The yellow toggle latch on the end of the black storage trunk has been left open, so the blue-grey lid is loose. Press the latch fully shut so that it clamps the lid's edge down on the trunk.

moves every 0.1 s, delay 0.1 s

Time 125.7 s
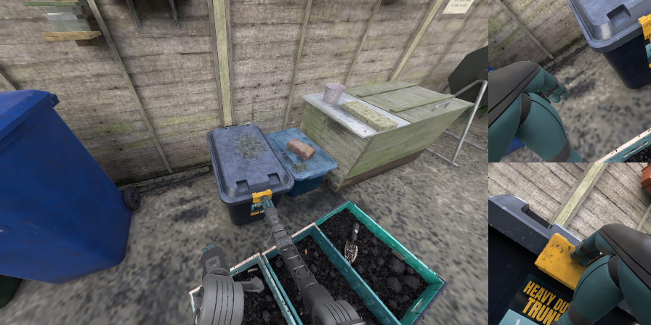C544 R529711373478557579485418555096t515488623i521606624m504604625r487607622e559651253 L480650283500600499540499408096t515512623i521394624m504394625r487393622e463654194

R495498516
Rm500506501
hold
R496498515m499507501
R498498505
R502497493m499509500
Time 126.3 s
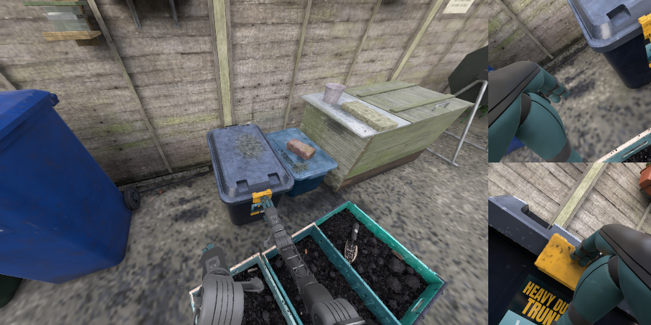C544 R529711373478556580485417554096t515488623i521605624m504603625r487607622e559651253 L480650283500600499540499408096t515512623i521394624m504394625r487393622e463654194

R506495480
R511492467
R514489455m500498500
R515483452m501495500e522503444
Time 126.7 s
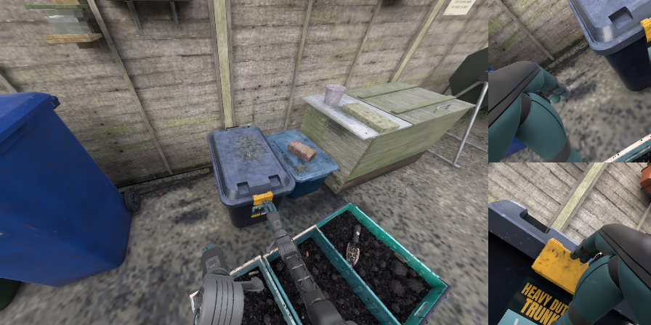C543 R532709364478558578484419556096t515488623i521606624m503612625r487607622e563655238 L480649284500600499540499408096t515512623i521394624m504394625r487393622e463654193

R514478456e523499447
R512476463e522495455
R509480473m500499500e517494466
R506486481
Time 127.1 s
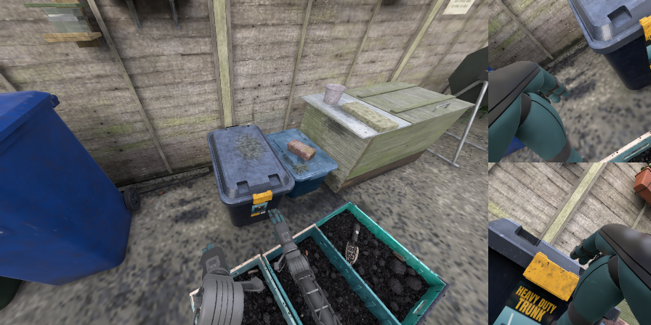C543 R537701345478559577484419557096t515488623i521606624m504607625r487607622e572655215 L480650284500600499540499408096t515512623i521394624m504394625r487393622e463654193

R503493490
hold
hold
hold
